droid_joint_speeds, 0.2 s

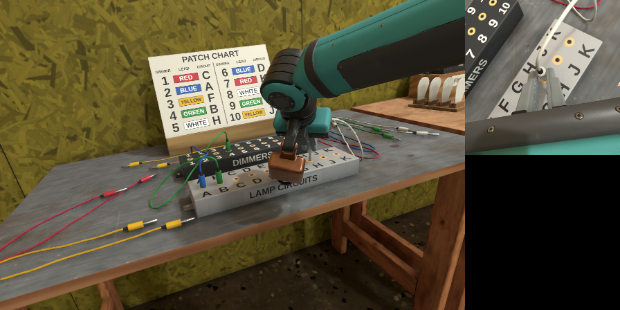R joints -7 -30 135 -42 64 -97, 411 -90 90, 32 -57 -76, -87 -50 0, 12. Camera 4 355 312, 81 -46 -36, -53 -84 -11

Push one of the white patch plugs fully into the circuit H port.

[-0.01, 0.01, 0.03, -0.01, -0.03, 0.03, 1.00]
